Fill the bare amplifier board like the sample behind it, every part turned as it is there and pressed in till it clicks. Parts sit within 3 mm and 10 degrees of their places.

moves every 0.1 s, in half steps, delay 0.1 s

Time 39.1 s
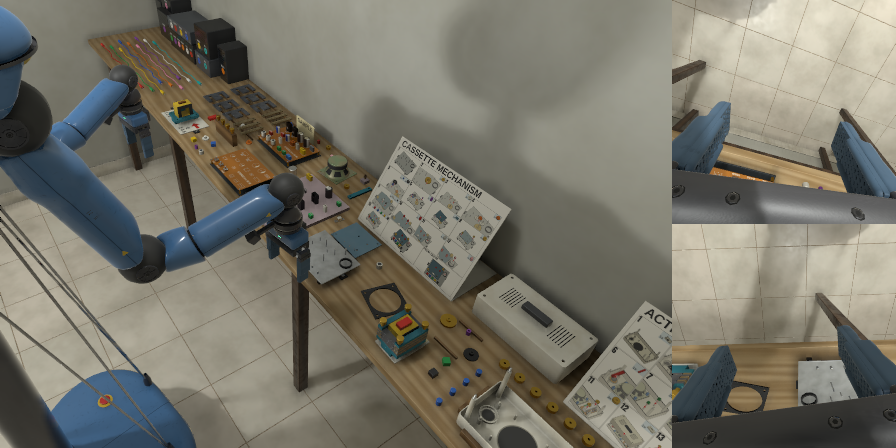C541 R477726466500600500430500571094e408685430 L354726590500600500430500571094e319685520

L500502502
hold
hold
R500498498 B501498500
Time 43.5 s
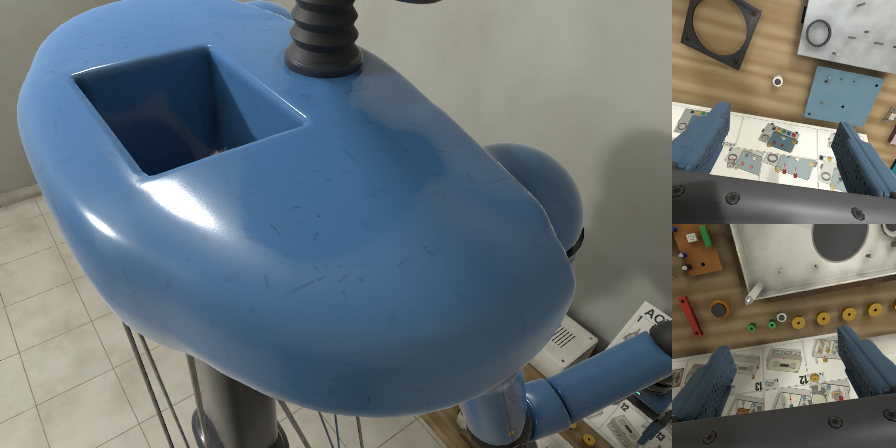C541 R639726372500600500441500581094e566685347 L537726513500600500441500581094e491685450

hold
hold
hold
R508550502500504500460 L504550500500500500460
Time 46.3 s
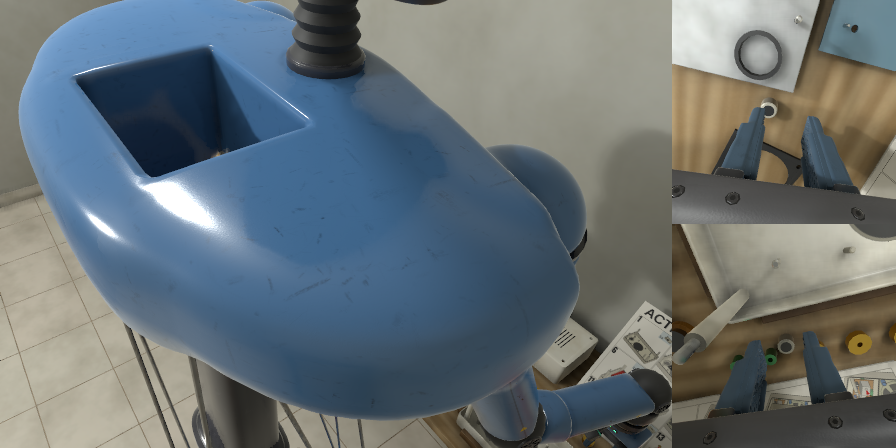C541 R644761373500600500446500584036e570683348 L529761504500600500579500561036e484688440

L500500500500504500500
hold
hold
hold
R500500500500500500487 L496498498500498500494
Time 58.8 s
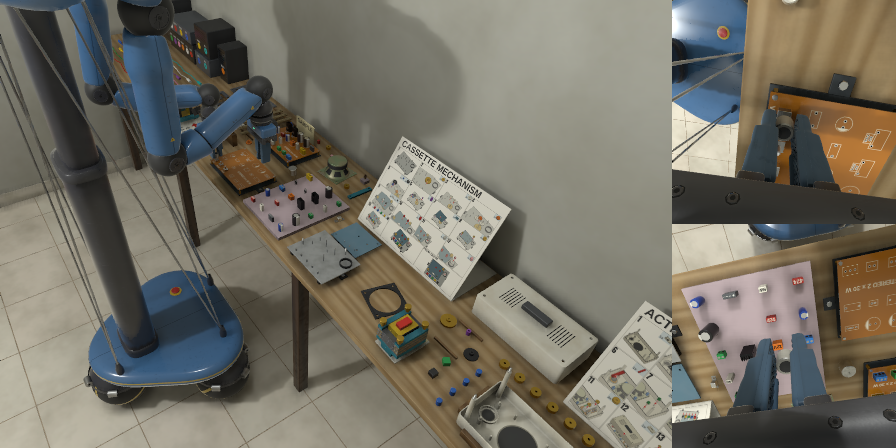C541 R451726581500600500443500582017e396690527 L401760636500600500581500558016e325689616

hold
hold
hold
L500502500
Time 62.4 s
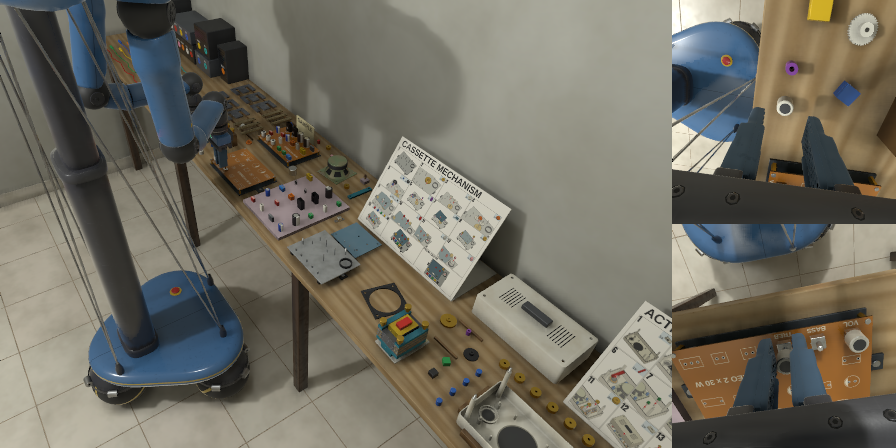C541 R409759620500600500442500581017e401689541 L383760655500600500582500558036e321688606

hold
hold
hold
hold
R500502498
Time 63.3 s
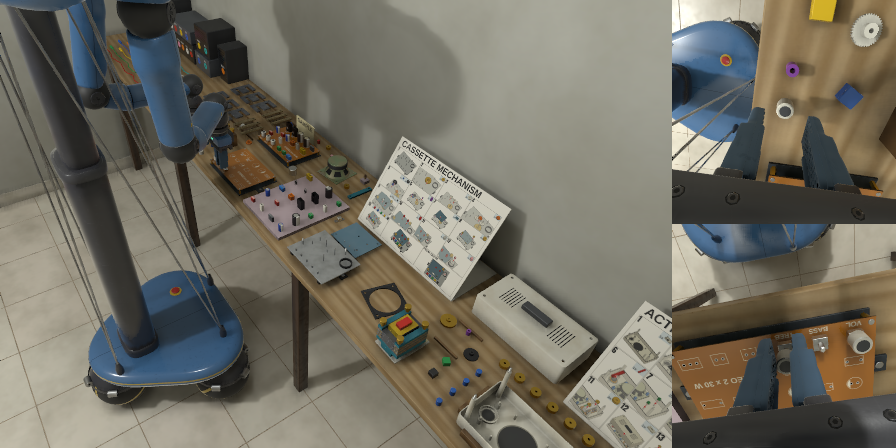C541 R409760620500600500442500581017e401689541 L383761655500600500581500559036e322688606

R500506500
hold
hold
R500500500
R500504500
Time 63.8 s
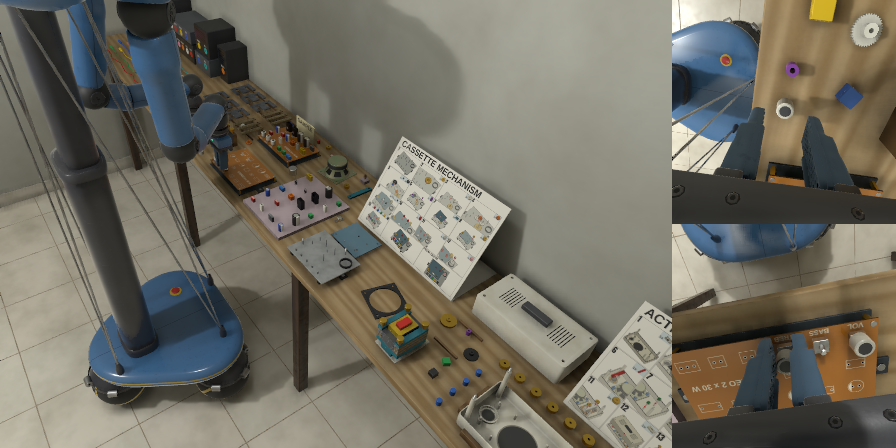C541 R409761620500600500442500581017e401689541 L383761655500600500581500559036e322688606

R500508500
R500510500
R500510500
R500510498
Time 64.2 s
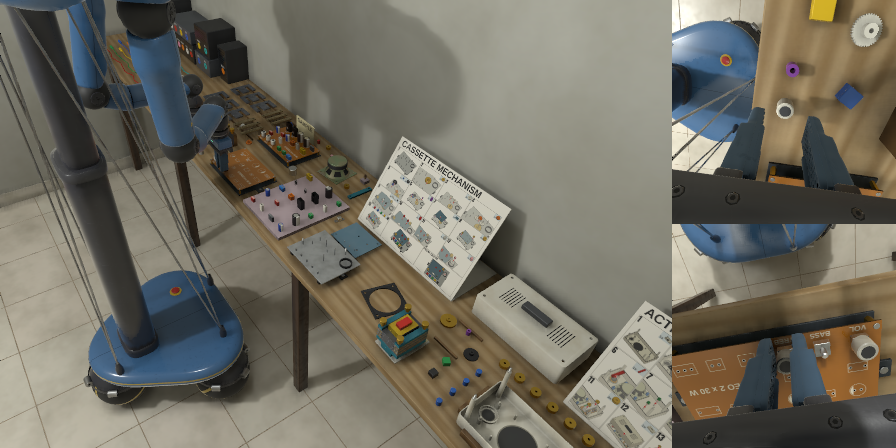C541 R409762620500600500442500581017e401689542 L383761655500600500581500559036e322688606

R500516498
R500520498
R500524498
hold
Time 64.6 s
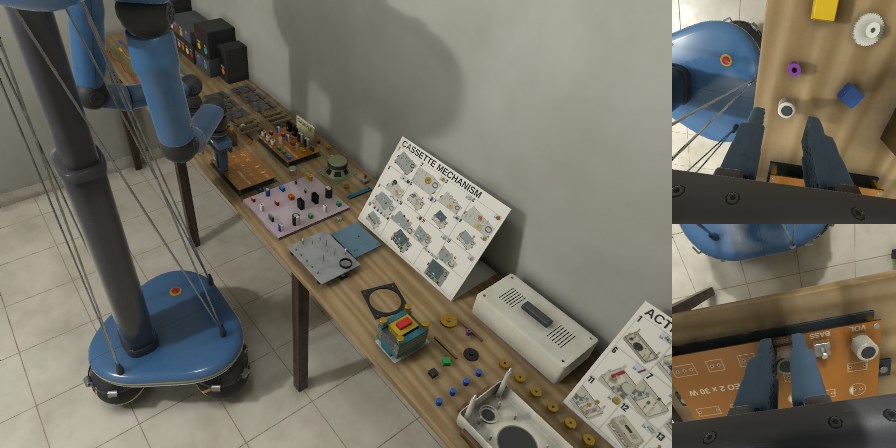C541 R409763620501600501442499582017e401689542 L383761654500600500581500559036e322688606

hold
R500510498 L502508504500500500491
R500500498498500502510 L502516506
R500498498498500500508 L500530506
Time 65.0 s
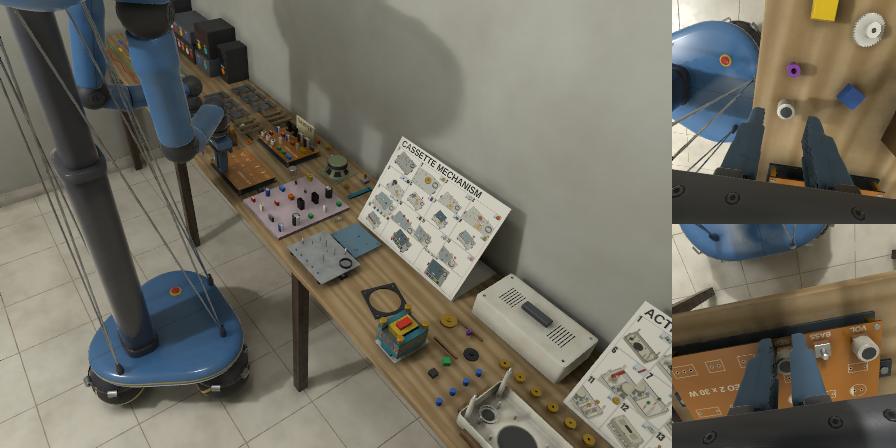C541 R409763620500600500442500582017e401690542 L383763655500600500581500559036e322688607

L498540504
R500490498 L498532500
R502480498500500502500 L498518498500500500473
R510476496500506502500 L500508498
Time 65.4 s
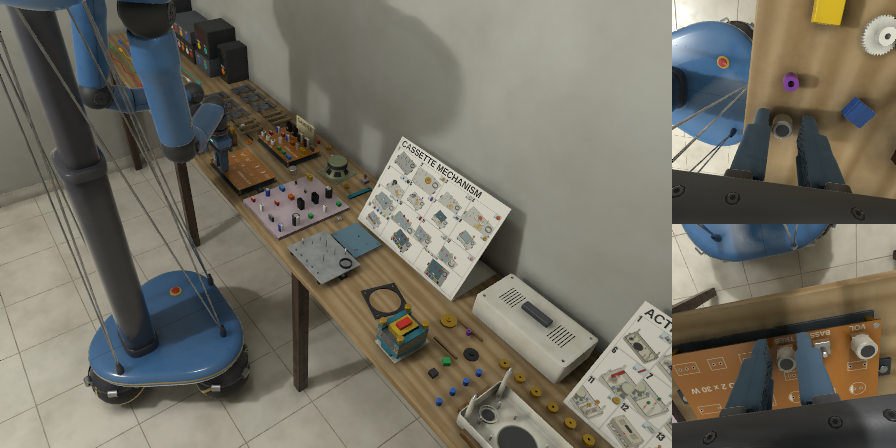C541 R409761620500600500442500581025e401690541 L383770656500600500581500559020e323688608

R524478495498518502496 L500504500
R556488489498540502500
R588496484498560500500
R603500481500572500500
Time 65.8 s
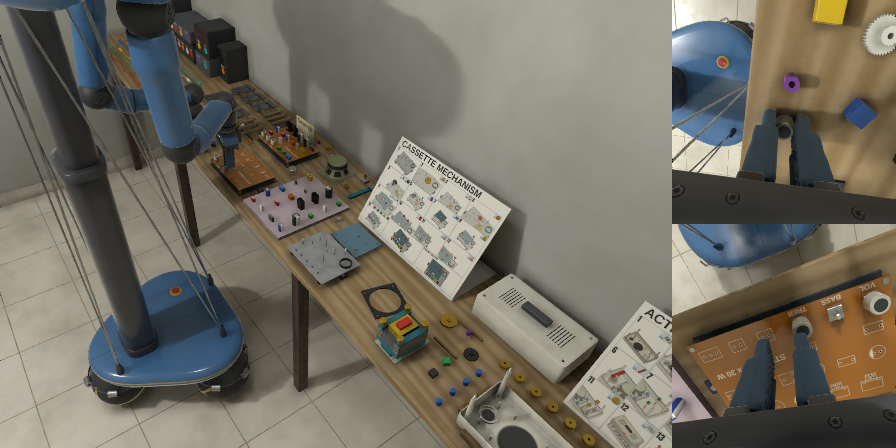C541 R418757618499600500462500592021e401689541 L383770655500600500581500559017e324688608

R609500481500576500500
R611500479500576498500
R613500479498578498500
R611502479498578498500
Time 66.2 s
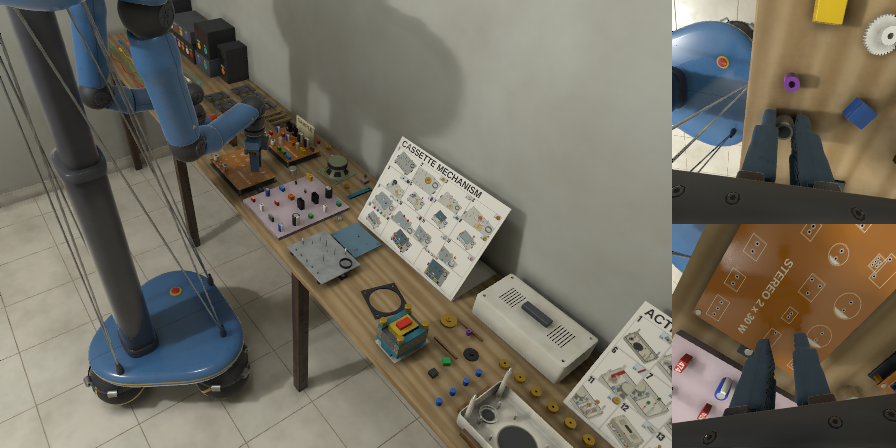C541 R442757613498600500518500598021e405689542 L383770655500600500581500559017e324688608

R611500479500576498500
R607500479500574498500
R598500483500568500500
R568504488500548500500
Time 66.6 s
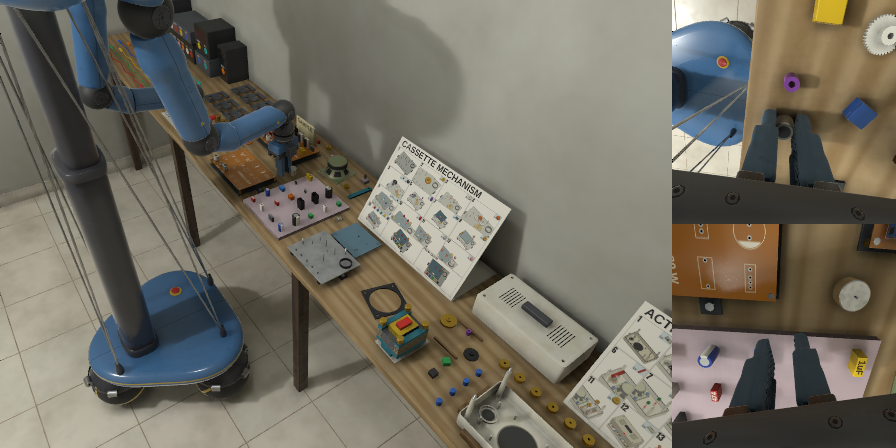C541 R469758608498600501573501568021e416687549 L383770655500600500581500559017e324688608

R538506493498526498500
R514508496498510498500
R504508502
R500506502
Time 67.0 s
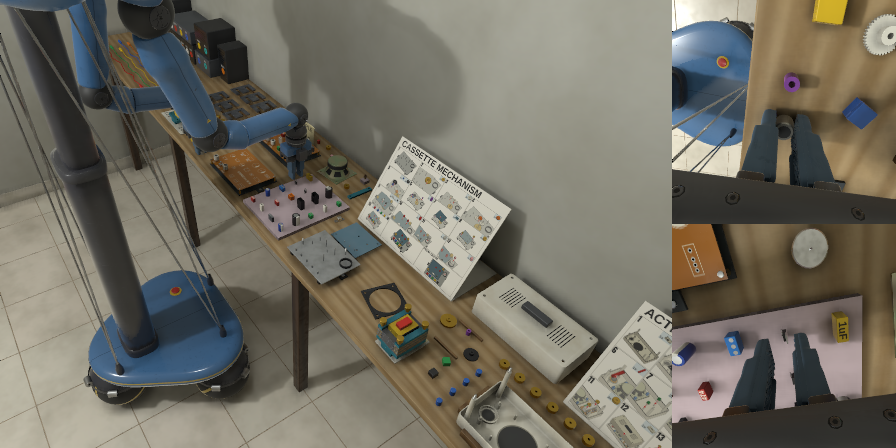C541 R474759607499600501581501558021e419686551 L383770655500600500581500559017e324688608

hold
hold
L500496500
L500486500
L500464500
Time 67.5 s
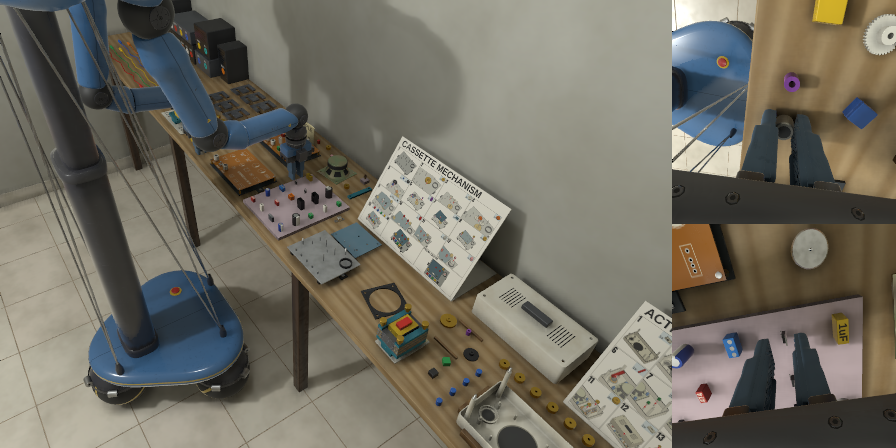C541 R474760607499600501581500559021e419686551 L383770655500600500581500559017e323688608

L500446498
L498438498
L500440498
L506456492
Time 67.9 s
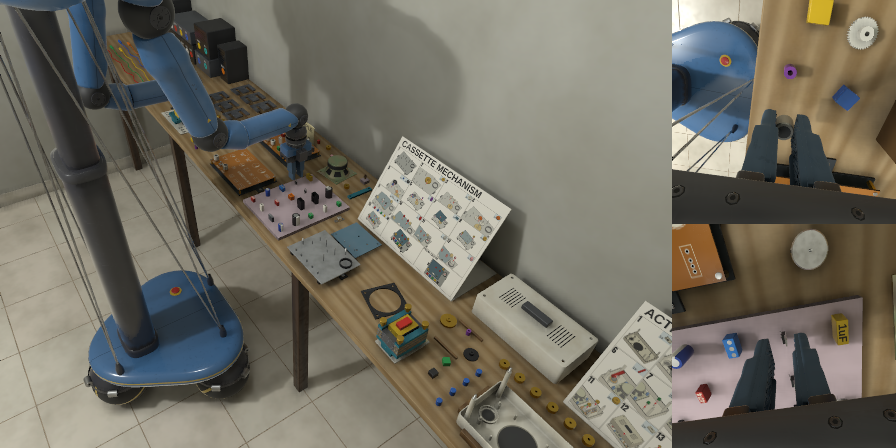C541 R474760607499600501581500559021e419686551 L383759655500600500581500559017e321688606

L516476482
L533492463
L552498443500502500500
L560500432
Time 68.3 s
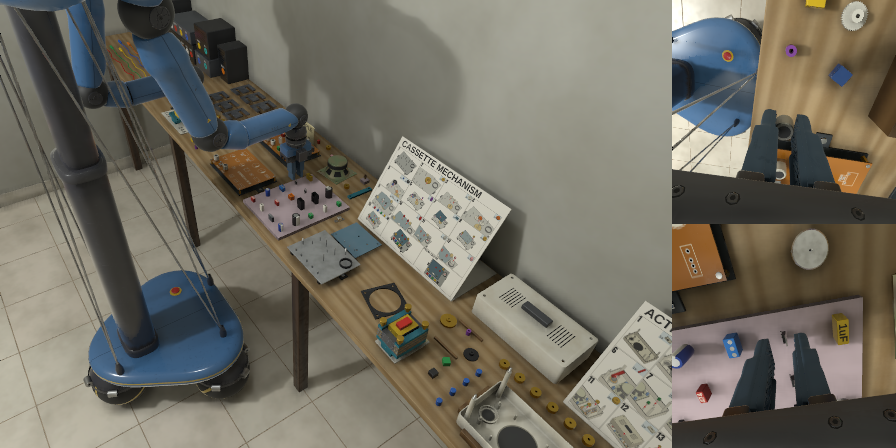C541 R474760607499600501581500559021e419686551 L387753651500600500581500559017e320688608

L564500428
L562500430
L558502436
L541512455
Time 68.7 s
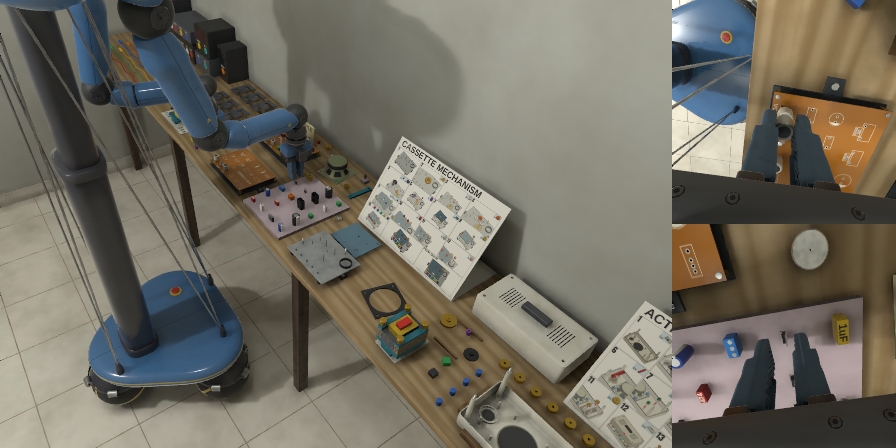C541 R474760607499600501581500559021e419686551 L401753635499600501582500558017e324689615

L523520477
L508524490
L502522496
L500514500
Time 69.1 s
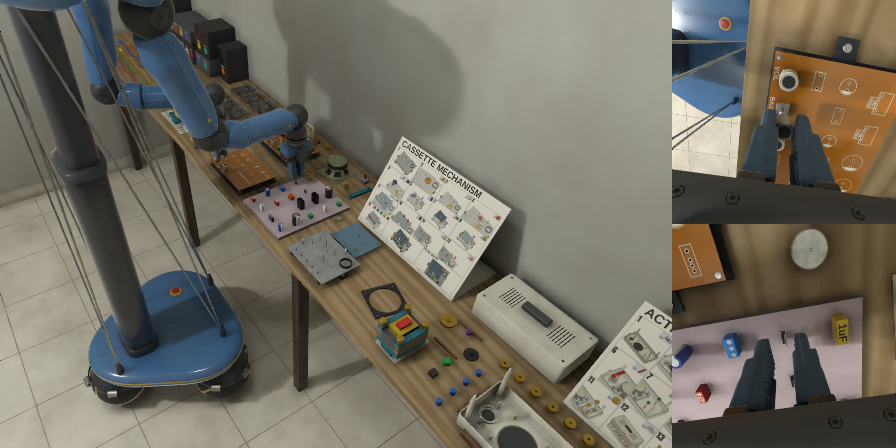C541 R474760607499600501581500559021e419686551 L407756629499600500581500558017e328690618

hold
hold
hold
L498502500
L498504502
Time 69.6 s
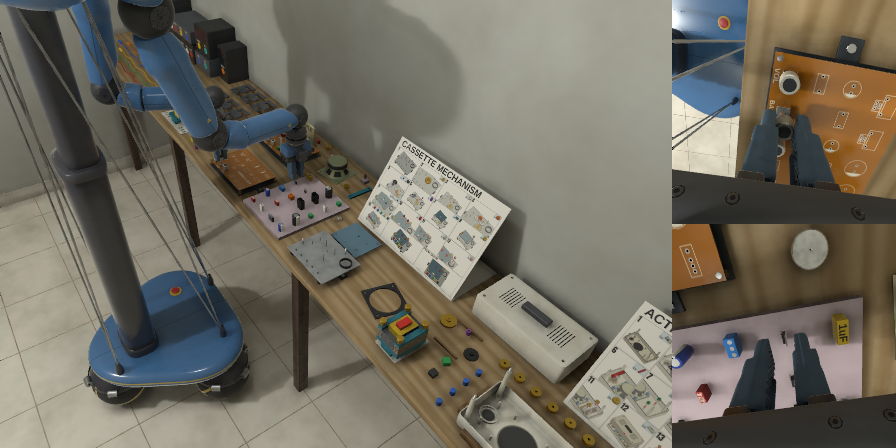C541 R474760607499600501581500559021e419686551 L407758629500600500581500558017e328690618

L498508502
L498508500
L500508500
L500506500
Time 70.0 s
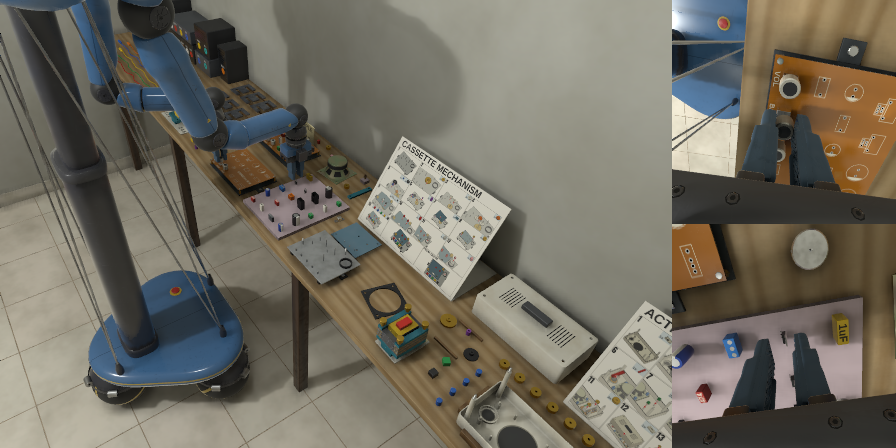C541 R474760607499600501581500559021e419686551 L406760629500600500581500558017e328690618

hold
L500506500
hold
hold
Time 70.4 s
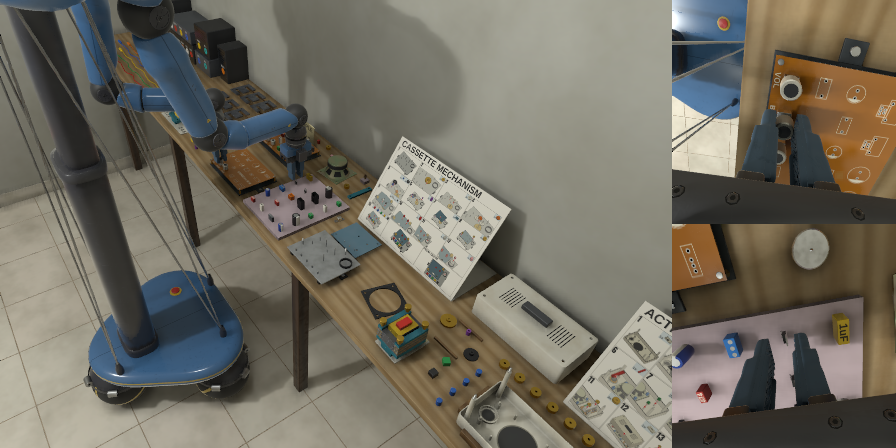C541 R474760607499600501581500559021e419686551 L406761629500600500581500558017e328690618

L500500500
L500504500
L500508500
L500510500
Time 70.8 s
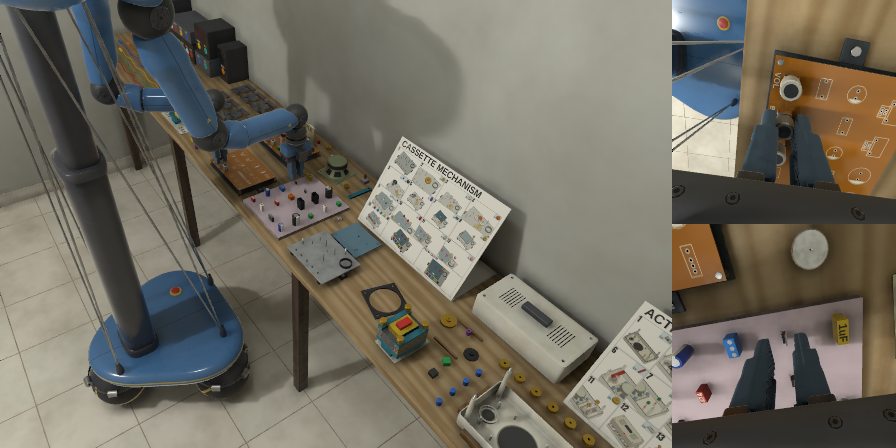C541 R474760607499600501581500559021e419686551 L406761629500600500581500558017e328690618

L500510500
L500512500
L500516500
L498520500
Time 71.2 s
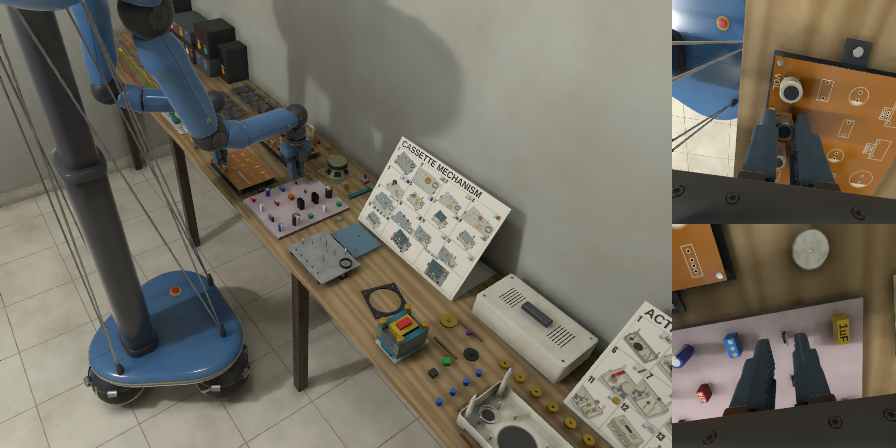C541 R473759607499600501581500559021e419686551 L406762629500600500581500558017e329690618

L500522500
hold
hold
R504506502
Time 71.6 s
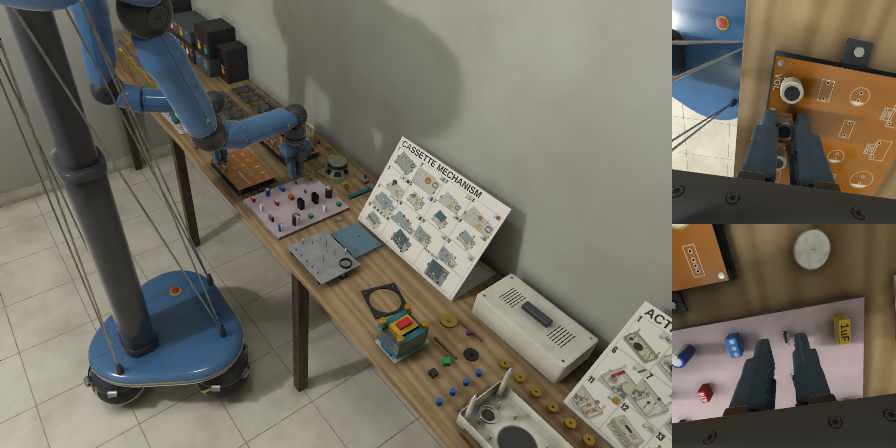C541 R473759607499600501581500559021e419686551 L406762629500600500581500558017e329690618

R504514502
R504526502
R504532504
R504526502
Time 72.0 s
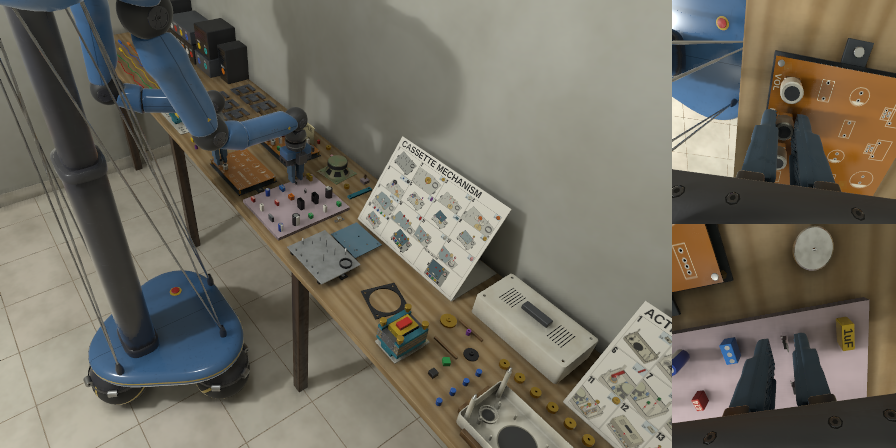C541 R474764607499600501581500559021e420685552 L406762629500600500581500558017e329690618

R504516502
R502508502
hold
hold
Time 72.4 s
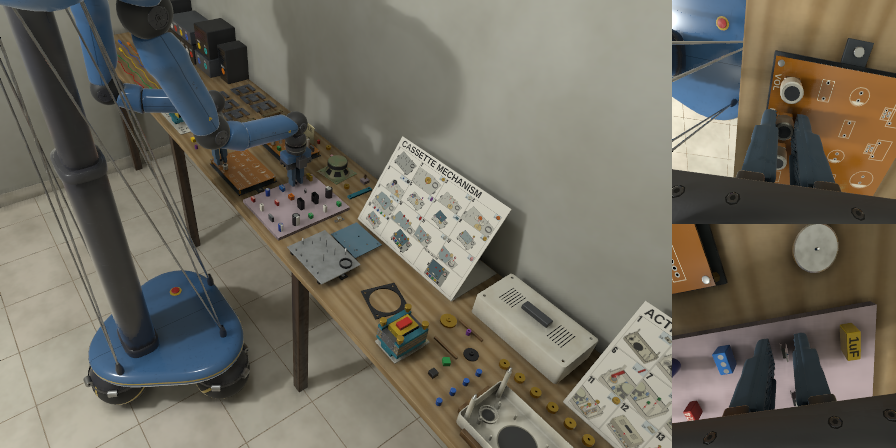C541 R474767607499600501581500559021e421685552 L406762629500600500581500558017e329690618

R504502502500500500479
hold
hold
R502500502
hold
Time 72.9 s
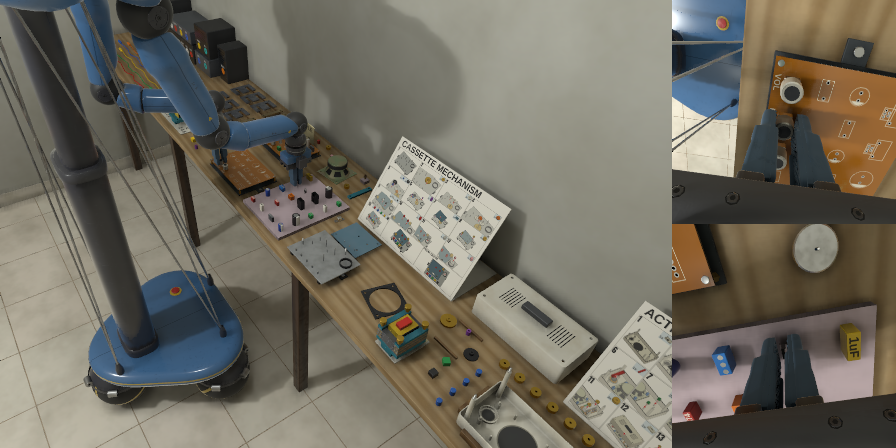C541 R474767607499600501581500559004e421685552 L406762629500600500581500558017e329690618

hold
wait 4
R506504502
hold
hold
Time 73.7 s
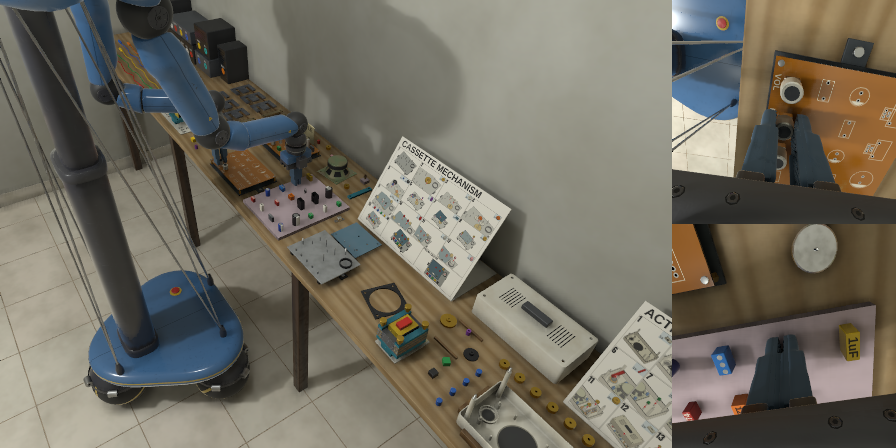C541 R474767607499600501581500559003e421685553 L406762629500600500581500558017e329690618

L500512500
L498504500500500500510
L498500500500500500508
hold
hold
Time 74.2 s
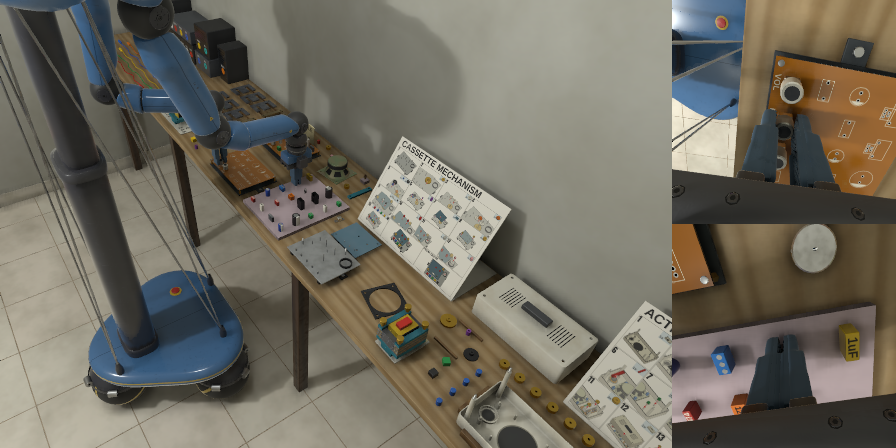C541 R474767607498600500581501559003e421685553 L406762629500600500581499558017e328690618

hold
L502492500
L502476502
L502448502
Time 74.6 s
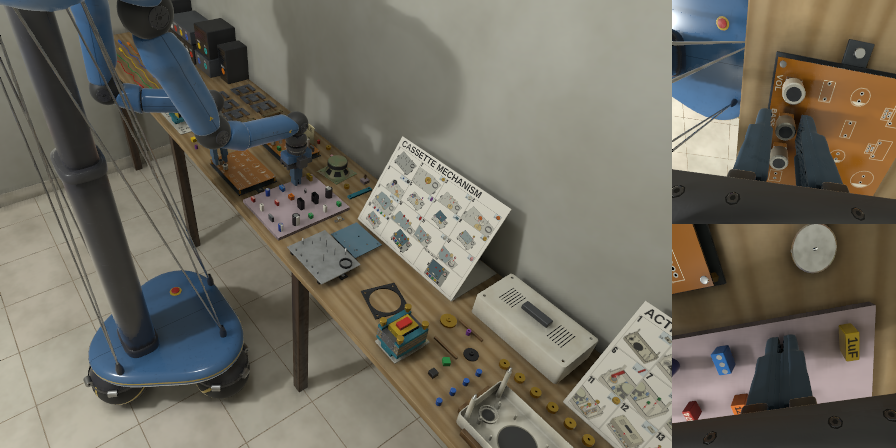C541 R474767607499600500581501559003e421685553 L406761629500600500581500558025e328690618

L502424500
R504496502 L502408500
R504486500 L500402500
R504468502500500498500 L502404500
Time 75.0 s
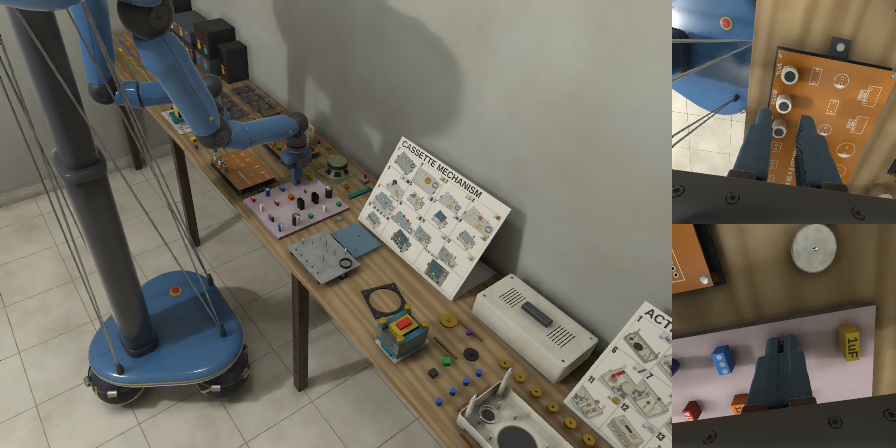C541 R474766607499600500581501559003e421685553 L406746629501600500581499558025e327689617

R502456502 L500414502
R490466506 L496440512500494502500
R476480515 L493466530500482502535
R449490535 L488486566498460500500
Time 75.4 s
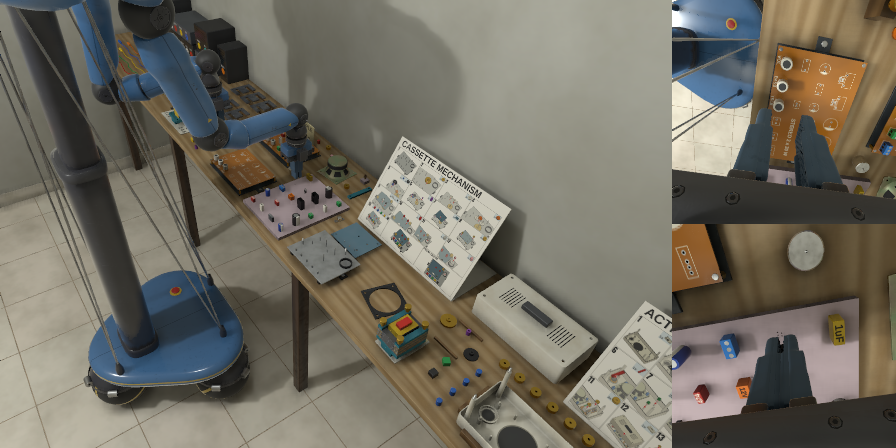C541 R474759608500600501581500559003e419686551 L406728630500600500580500559025e329690618

R425498554 L479496599500440500500
R410500566 L475500617500430502500
R406500570500500500500 L475502625500424500500
R406500568 L475502627502422500500
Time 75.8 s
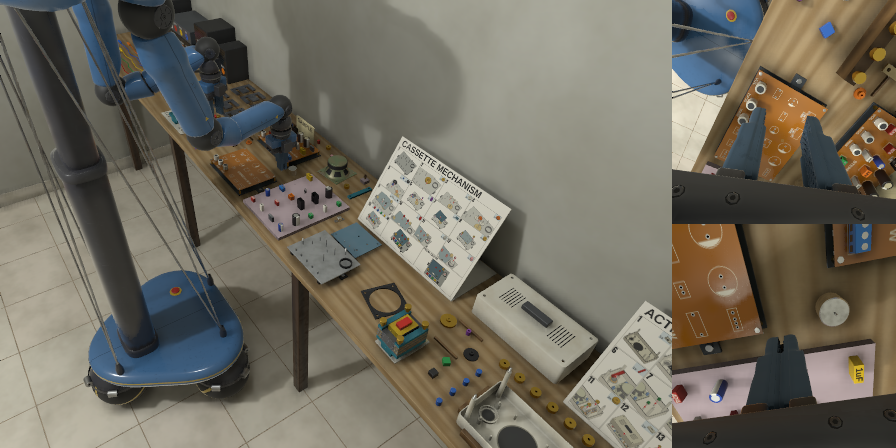C541 R456758621500600500581500559003e413686554 L401726653500600499544501590049e335690617

R406500568 L475500627502422502500
R408500564 L475500627502422502500
R418502558 L475500627502424500500
R443506542 L475500623502426500500
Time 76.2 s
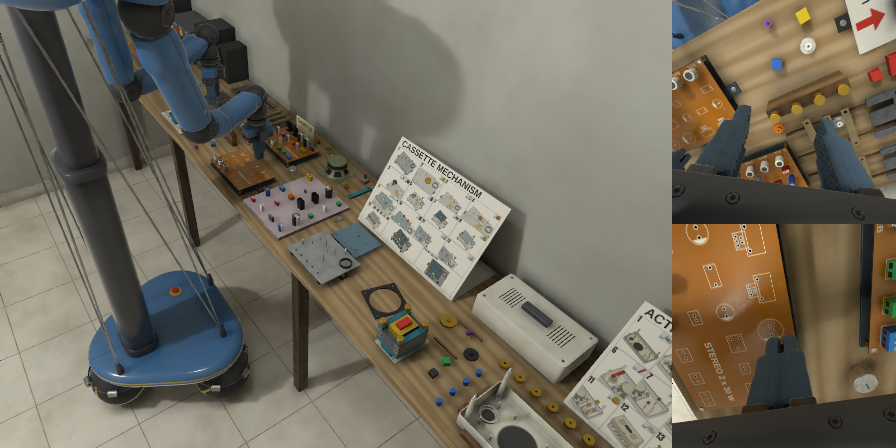C541 R438758633500600500581500559003e410685560 L396726677500600499493501600060e342690624

R467512523 L477500613502432500500
R488514510 L484500580502452500500
R498512500 L491500542502474502500
R500506498 L498498516502488502500
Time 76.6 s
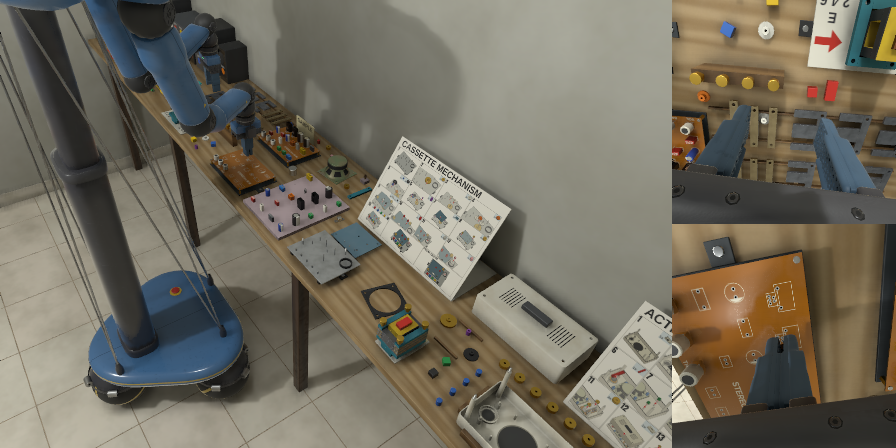C541 R429760640500600500581500559003e409683565 L391726701501600499447501585060e349688636

hold
R500500498
hold
hold
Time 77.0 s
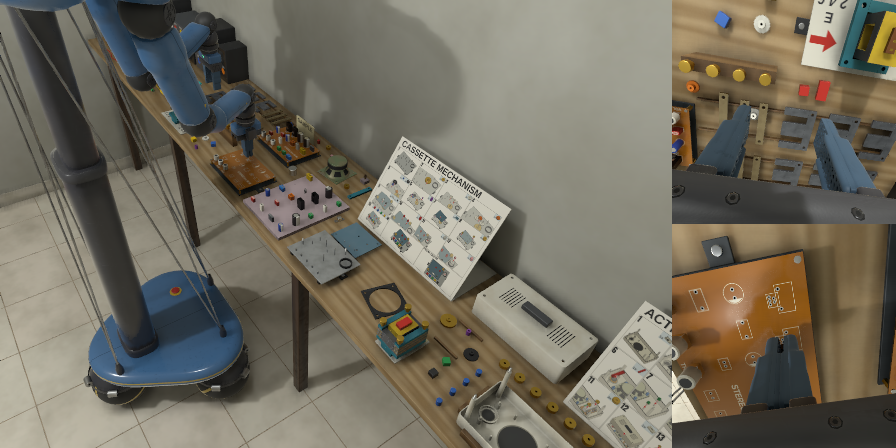C541 R429761640500600500581500559003e409683565 L391726703500600500443500582060e350687638

hold
R500498500
R498498500
hold
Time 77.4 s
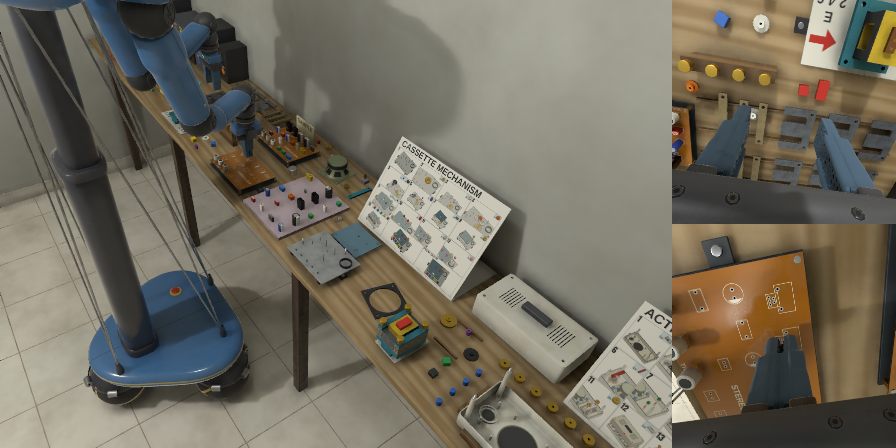C541 R429761640500600500581500559003e409683565 L391726703500600500443500582060e350687638

hold
hold
R500502498
R500506498
R500508498
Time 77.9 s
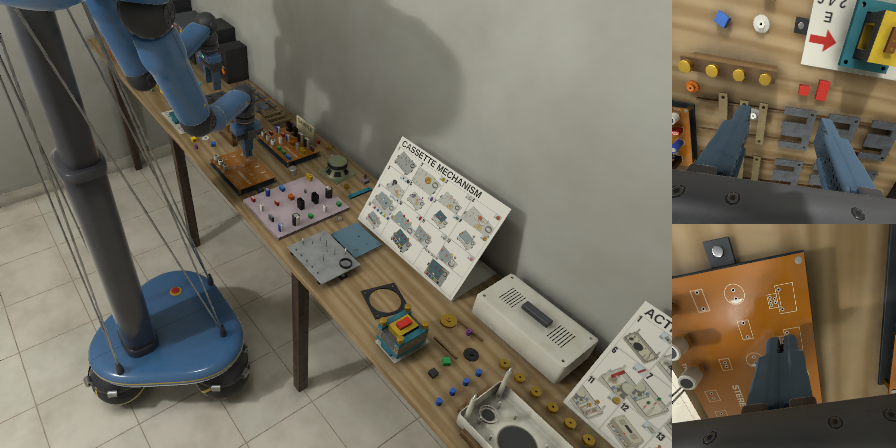C541 R429761640500600500581500559003e409683564 L391726703500600500443500582060e350687638

R500508500
R500508500
R502508500
R502510500
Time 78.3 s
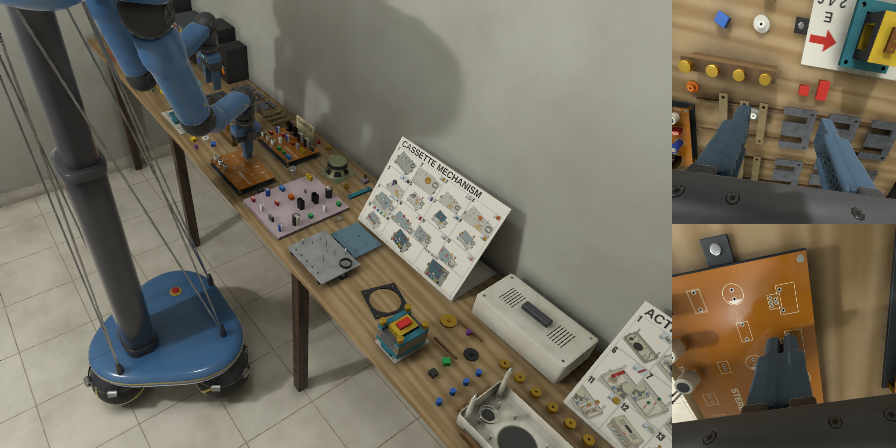C541 R429763639500600500581500559003e409683565 L391726703500600500443500582060e350687638

R502512500
R500514500
R500516500
R500516500
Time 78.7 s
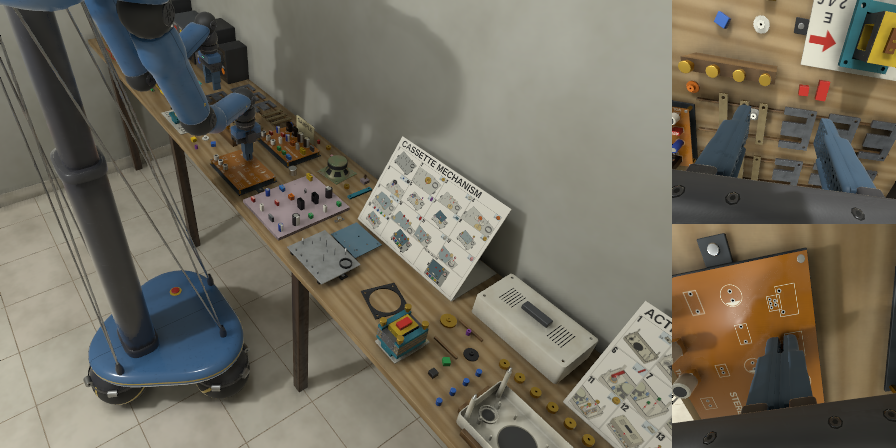C541 R429764639500600500581500559003e409683566 L391726703500600500443500582060e350687638

hold
hold
hold
R500508498
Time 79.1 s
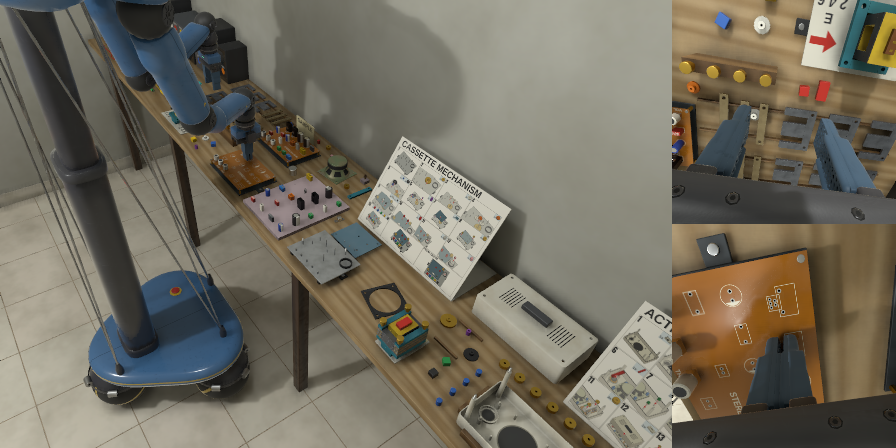C541 R429764639500600500581500559003e409682566 L391726702500600500443500582060e350687638

R500502498500500500510
R500500498500500500508
hold
hold
